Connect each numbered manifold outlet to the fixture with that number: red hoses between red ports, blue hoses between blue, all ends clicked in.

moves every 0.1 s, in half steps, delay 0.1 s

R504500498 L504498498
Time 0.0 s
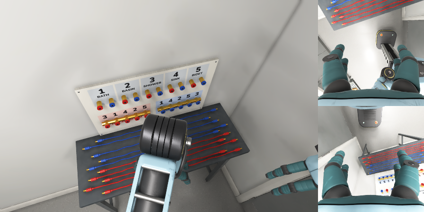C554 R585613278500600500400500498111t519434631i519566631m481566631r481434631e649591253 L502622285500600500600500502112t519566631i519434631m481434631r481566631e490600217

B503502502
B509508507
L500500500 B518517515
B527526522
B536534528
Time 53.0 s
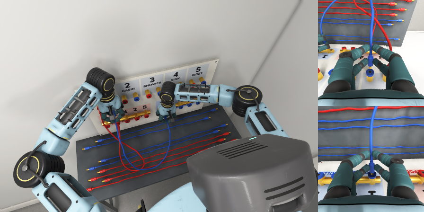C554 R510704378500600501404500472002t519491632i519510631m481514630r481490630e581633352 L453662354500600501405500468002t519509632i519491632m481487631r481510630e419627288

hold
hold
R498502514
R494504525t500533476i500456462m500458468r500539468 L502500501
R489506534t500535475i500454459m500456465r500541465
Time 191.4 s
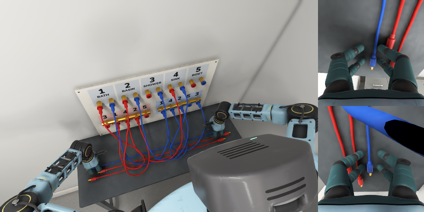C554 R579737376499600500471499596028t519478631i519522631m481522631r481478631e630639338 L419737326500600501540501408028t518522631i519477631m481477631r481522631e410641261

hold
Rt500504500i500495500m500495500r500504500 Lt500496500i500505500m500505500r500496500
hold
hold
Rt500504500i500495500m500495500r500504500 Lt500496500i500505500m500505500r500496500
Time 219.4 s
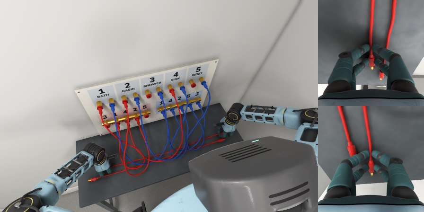C554 R593737375499600500479499598002t519490632i519509632m481513630r481489631e637637332 L433737323500600501531500405002t519509632i519490632m481490630r481514630e411643261

R480458464 L480456477
R473452447 L472454462
R469454444 L469456459
R475468454 L474468469
R484482476 L485482483
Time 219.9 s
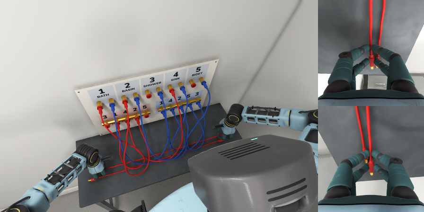C554 R588729367500600501479499598002t519490632i519509632m481513630r481489631e641634328 L428729318500600501531501405002t519509632i519490632m481490630r481514630e409639253

R494494492
hold
hold
hold
hold
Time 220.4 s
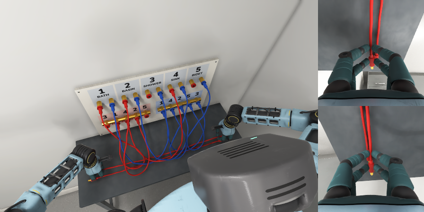C554 R587728365500600500479500598002t519490632i519509632m481513630r481489631e641633327 L427727317500600500531500405002t519509632i519490632m481490630r481514630e408637251

hold
hold
L501500498
hold
hold
R506492481500498500500 L509494480500502500500
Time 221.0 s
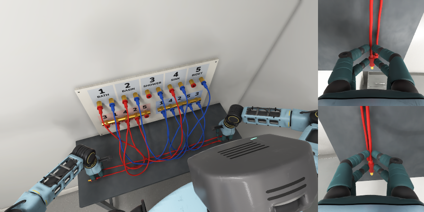C554 R587728365500600500479500598002t519490632i519509632m481513630r481489631e641633327 L427727316500600500531500405002t519508632i519490632m481490630r481514630e408637251

R510486463500496500500 L515486459500504500500
R519478435500488500500 L527478427500512500500
R524472411500480500500 L535470404500518500500
R525464401500470500500 L543466396500530500500
R519456407500462500500 L547460406500538500500
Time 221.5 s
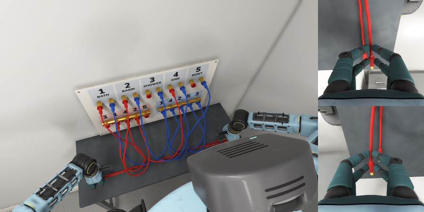C554 R590724354500600501472499596002t519490632i519509632m481513630r481489631e646632321 L431724304500600501524501403002t519508631i519490632m481490630r481514630e408633242

R504444434498456499500 L545450439498544499500
R491430463498454499500 L542438473498546499500
R478418491498452499500 L538428506498546499500
R472410504498450499500 L534424524498546499500
R467406511498450499500 L534420532497546497500
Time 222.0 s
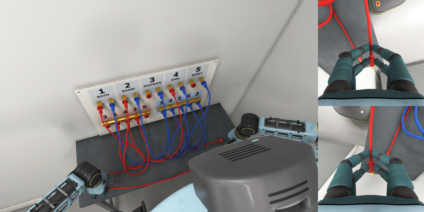C554 R589710343500600501442499582002t519490632i519509632m481513630r481489631e652629309 L440711295500600501492501400002t519508631i519490632m481490630r481514630e410627231

R467404513498450499500 L533418534497546497500
R467404513497452501500 L537418535497546497500
R465404512497452501500 L541422536497546497500
R464408514500452500500 L551430537498548499500
R462414515500454500500 L561438540498548499500e492508586
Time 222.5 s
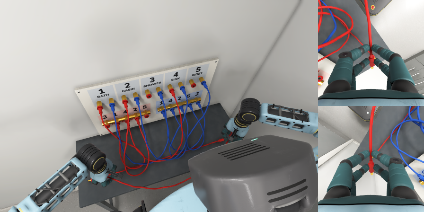C554 R582689346500600500417500556002t519490632i519509632m481513630r481489631e651627313 L448694303501600499459499409002t519508631i519490632m481490630r481514630e408628238

R459426516500456500500 L577452541501548503500
R459436516500458500500 L589464543503548503500
R457446518500462500500e466472548 L606480544501548503500
R457452518499464502500 L616490545499548502500
R457456518499466502500 L623496548497548501500
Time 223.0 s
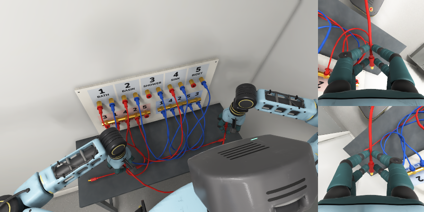C554 R572674350500600500403500525002t519490632i519509632m481513630r481489631e644622324 L469686313498600499427498432002t519508631i519490632m481490630r481514630e410632267

R457460518499466502500 L626500546499548504500
R456460520500466500500 L625502548499548502500e579510641
R455460522500466500500 L620504551499548502500
R453460529500466500500 L598516567497544501500
R451462537502468501500 L571532586497538503500
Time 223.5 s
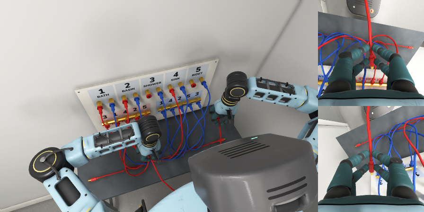C554 R563665356500600499400500500002t519490632i519509632m481513630r481489631e635618334 L494686325495600498408494461002t519508631i519490632m481490630r481514630e427634296

R453468544502472501500 L530548598499528504500
R457476549501476503500e454484532 L496558604501518503500
R461482551499480502500e455484528 L472562602501512503500
R463484551502482501500 L464560602501508503500
R467492559502486501500 L463550595
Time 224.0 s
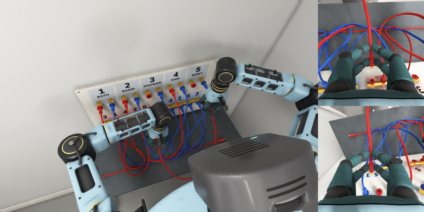C554 R555661365500600499401500483002t519490632i519509632m481513630r481489631e627615340 L497697344491600497404491475002t519508631i519490632m481490630r481514630e436637304

R469502566504488501500 L466538588503504503500
R473512571502490501500 L471524577
R478516569504490501500 L475514566e525496514
R482514555 L480508548504498499500
R487510540504496501500 L485504533
